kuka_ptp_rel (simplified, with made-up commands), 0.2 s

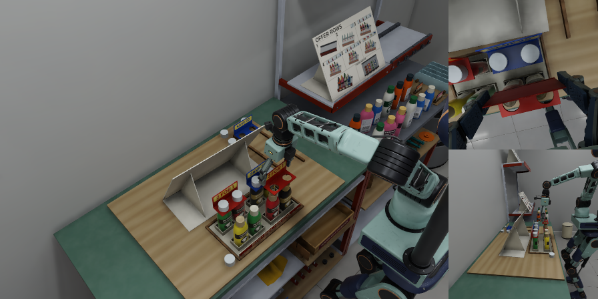R joints -93 42 -86 110 45 65 -8, 430 219 208, 14 -1 -99, 1 -100 1, 115. Torso joints 375. Base. Camera -187 918 1239, 56 -44 -70, -66 -75 -6

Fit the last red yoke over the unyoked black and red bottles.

PTP_REL {A1 -0.61, A2 0.41, A3 0.47, A4 0.04, A5 0.34, A6 -0.30, A7 0.83}
GRIP(109.3)
